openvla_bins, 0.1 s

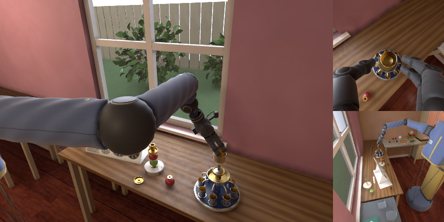R 228 159 1010, 52 71 47, 23 41 -88, 67, tips 0 -45 176, 15 44 178, -15 44 178. Base. Camera 898, -4 -90 -44

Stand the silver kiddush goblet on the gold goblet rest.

116 120 121 128 128 128 113 128 128 128 128 128 128 128 128 128 128 128 128
